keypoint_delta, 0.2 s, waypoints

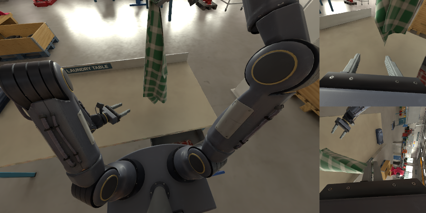R -1 96 441, -86 50 -1, -50 -86 0, 3. L -222 567 351, 57 41 72, 79 0 -62, 65. Base. Head -12 57. Camera 1570, 0 84 54, 100 0 0

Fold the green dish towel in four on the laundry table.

R498503511504503476500495472 L500500500
